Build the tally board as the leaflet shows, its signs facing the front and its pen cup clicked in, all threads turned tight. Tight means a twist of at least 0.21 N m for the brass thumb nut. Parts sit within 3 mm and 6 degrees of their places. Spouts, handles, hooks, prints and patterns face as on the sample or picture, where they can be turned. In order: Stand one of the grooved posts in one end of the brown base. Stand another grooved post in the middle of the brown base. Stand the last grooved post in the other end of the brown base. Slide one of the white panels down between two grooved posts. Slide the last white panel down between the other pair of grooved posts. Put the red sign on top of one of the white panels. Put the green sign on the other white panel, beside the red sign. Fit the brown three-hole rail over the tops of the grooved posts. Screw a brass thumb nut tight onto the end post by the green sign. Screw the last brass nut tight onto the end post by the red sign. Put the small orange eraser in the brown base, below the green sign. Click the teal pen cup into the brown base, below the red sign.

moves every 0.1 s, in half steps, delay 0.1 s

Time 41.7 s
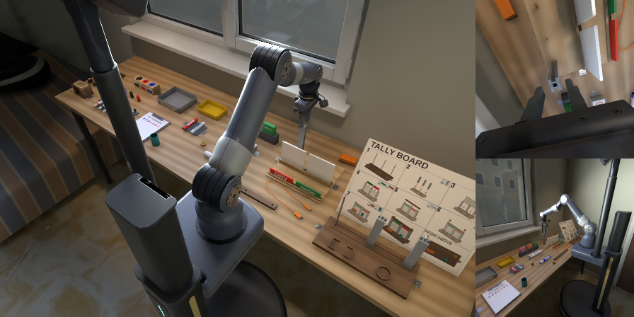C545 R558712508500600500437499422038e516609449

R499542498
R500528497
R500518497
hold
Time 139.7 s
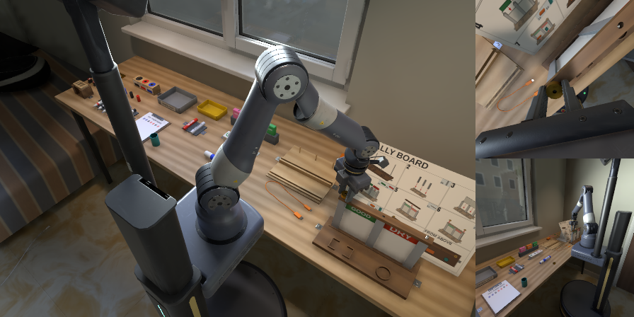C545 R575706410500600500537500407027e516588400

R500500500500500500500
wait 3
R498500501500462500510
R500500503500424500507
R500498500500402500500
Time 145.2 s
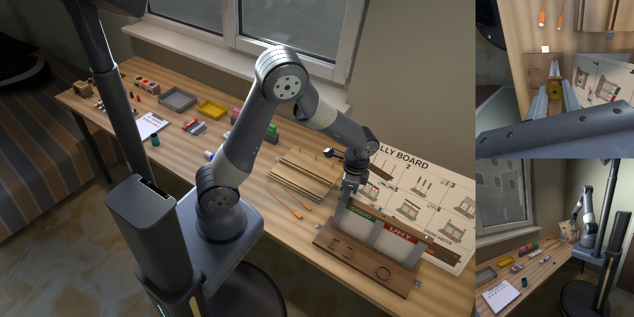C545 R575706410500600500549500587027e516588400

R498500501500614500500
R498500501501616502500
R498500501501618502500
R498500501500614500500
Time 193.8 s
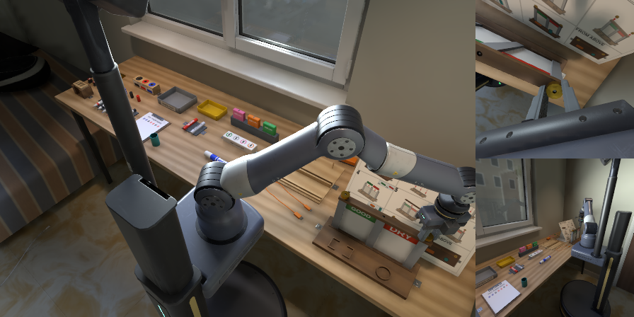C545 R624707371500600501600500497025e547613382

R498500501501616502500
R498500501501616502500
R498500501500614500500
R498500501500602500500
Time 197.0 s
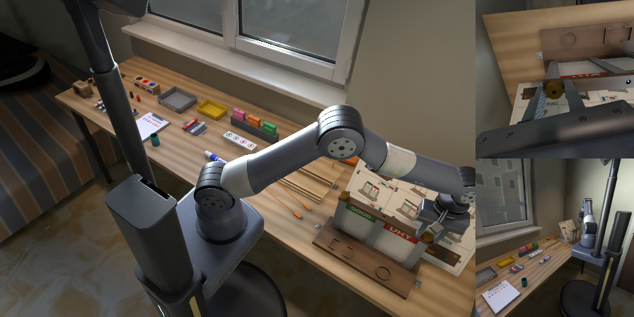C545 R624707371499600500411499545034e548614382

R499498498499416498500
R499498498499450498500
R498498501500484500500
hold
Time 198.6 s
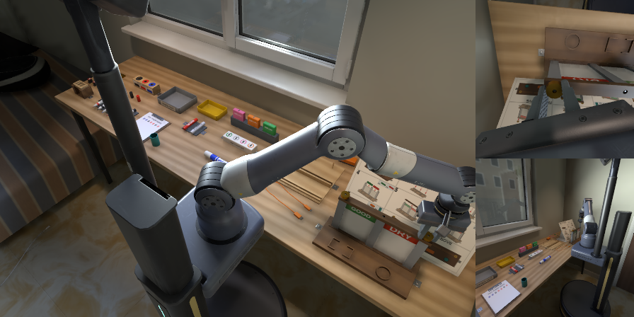C545 R624707371500600501405499530025e547614382

R496500501500612500500
R496500501500610500500
R496500501501608502500
R496500501501612502500
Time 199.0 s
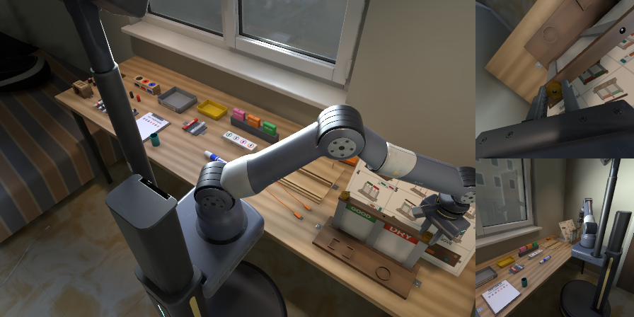C545 R624707371500600501467499595025e547614382

R496500501501612502500
R494500502501610502500
R495500504501612502500
R495500504501612502500
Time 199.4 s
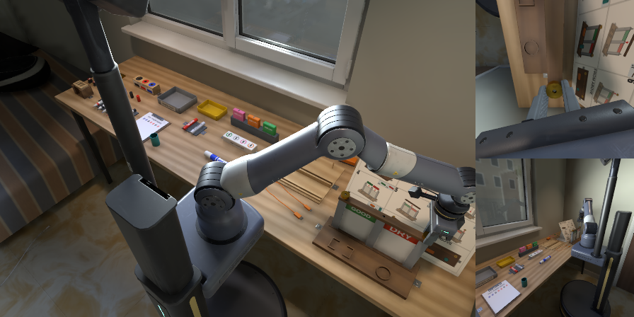C545 R624707371500600500548500588025e547614382

R495500504501610502500
R495500504501610502500
R497500505501600502500
R498500504500584500500
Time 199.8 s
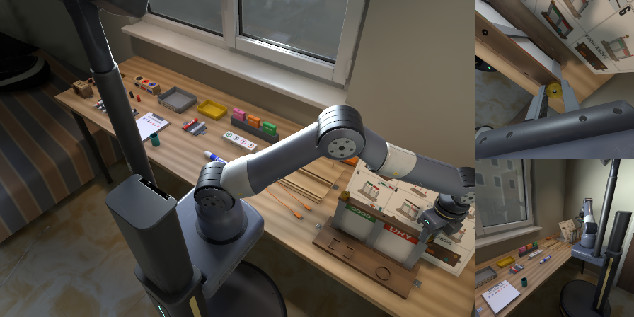C545 R624707371500600500597500523025e547614382

R498500504500560500500
R498498501500484500500
hold
hold
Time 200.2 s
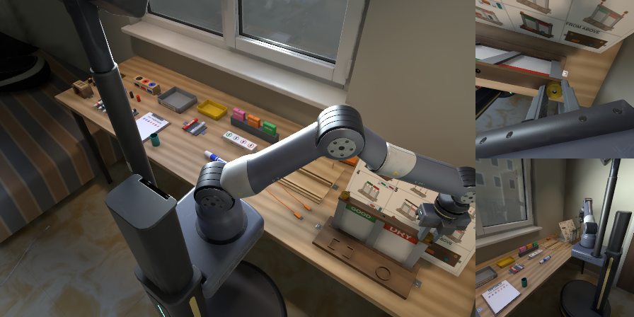C545 R624707371500600500600500493025e547614382

hold
hold
R498498501500508500490
R498498501500518500500
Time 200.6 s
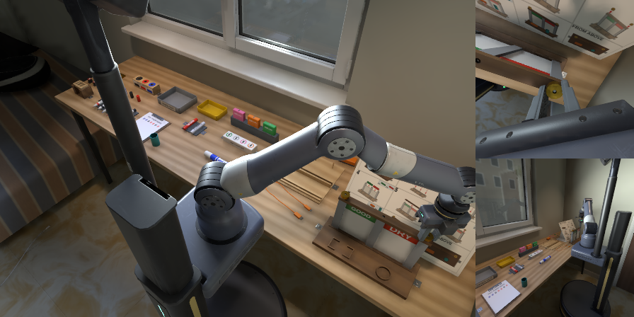C545 R624707371500600500600500498025e547614382

R498498501500524500500
R498498501500522500500
R498498501500514500500
hold
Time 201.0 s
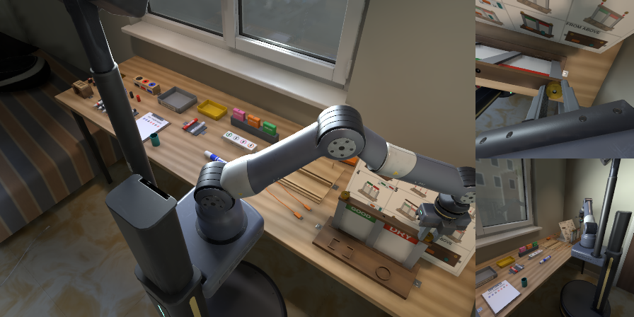C545 R624707371499600500599501484025e548614382

hold
R498498501500504500517
hold
hold
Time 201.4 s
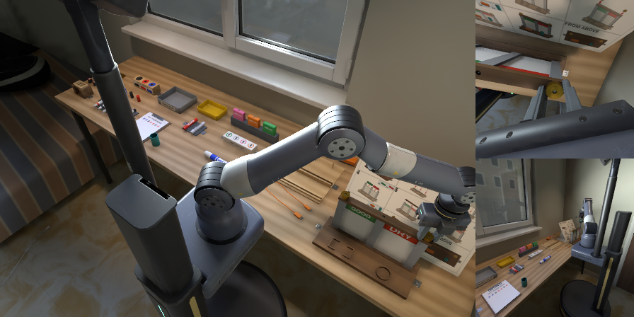C545 R624707371499600500599501483029e548614382

hold
hold
hold
R497484500500500500540
R498466501500498500540
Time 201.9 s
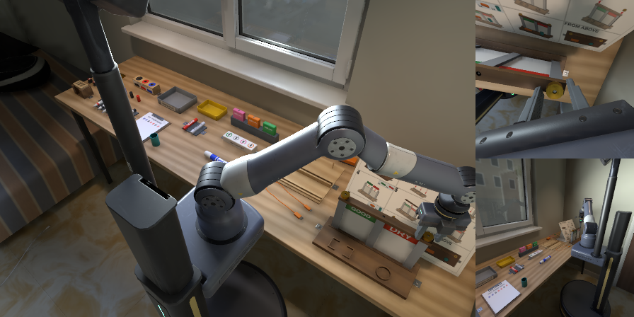C545 R624707371499600500598501482042e548614382

R497448510500490500540
R493438521500480500540
R493438536500472500500
R491444550500468500500
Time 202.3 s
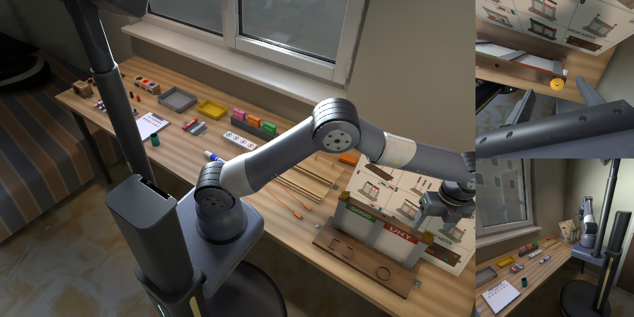C545 R624695374499600500600501492076e545610384

R489450570500464500500
R486456582500460500500
R486464595500456500500
R483468605500452500500
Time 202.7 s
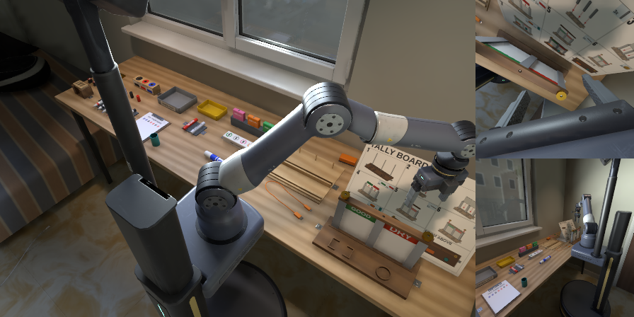C545 R622685390500600500598500521093e540605391

R480474617501448502500
R481478622501448502500
R482484629502446499500
R480488630502444499500
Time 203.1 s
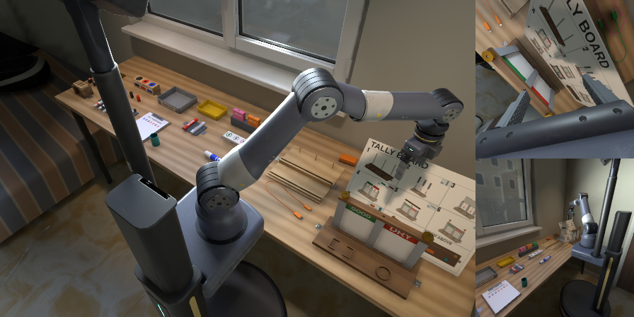C545 R618680412499600500585501553093e537602401

R480490627501444502500
R482492629501444502500
R480494630500444500500
R482494626502446499500
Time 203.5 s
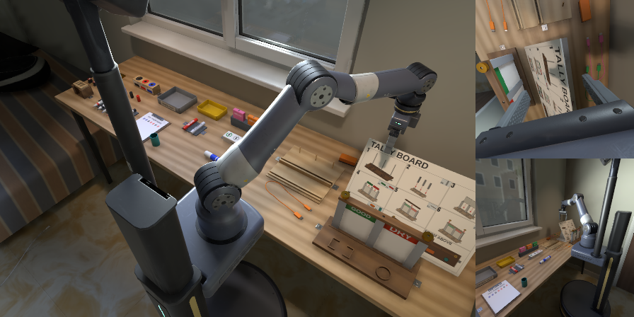C545 R614678445499600500550501586093e536604414

R481496624503446500500
R481500624501446502500
R481506622500448500500
R483514615502450499500
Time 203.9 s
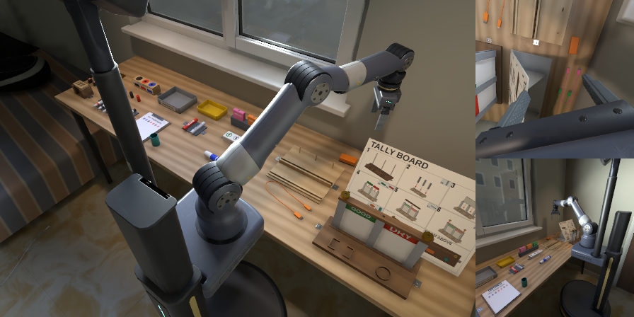C545 R611678469499600500516501599093e538611428

R485524598503454500500
R488534573503462500500
R494552541502466499500
R496572518502466499500
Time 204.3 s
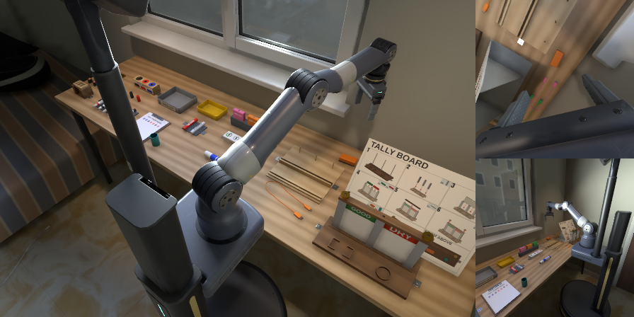C545 R607684492499600500479500598093e540624440

R499600506500456500500
R500618500500448500500
R499628498502446499500
R499628498502446499500
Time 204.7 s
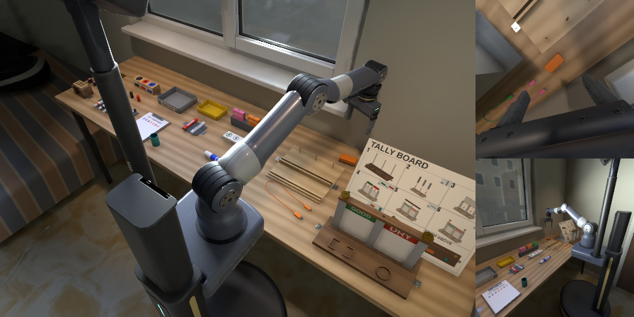C545 R607708493499600500446500584093e541629443

R500616497502450499500
R500606497500454500500
R500580500500466500500
R500558500502478499500
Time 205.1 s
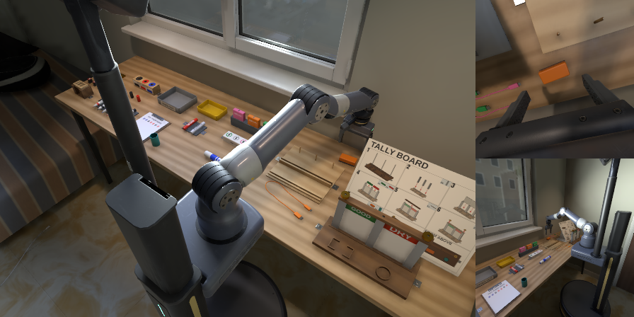C545 R607733493499600500420499560093e545640445

R499536498502490499500
R499522498
R500510500
hold
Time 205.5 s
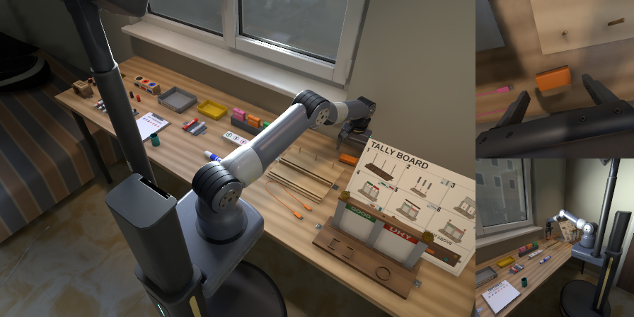C545 R607740493499600500416499554093e546645446

hold
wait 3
R499496496
hold
hold
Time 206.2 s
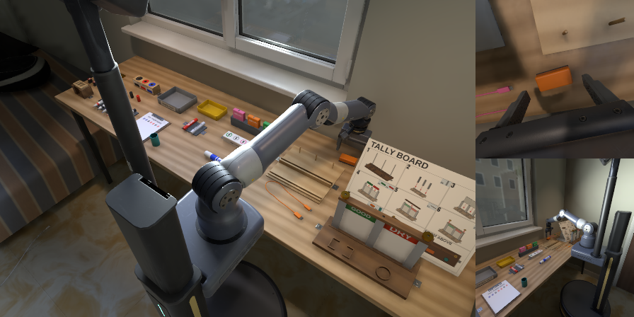C545 R607740493499600500416499554093e546645446

hold
R499512498500500500495
R499524498
R499536498
R499538498
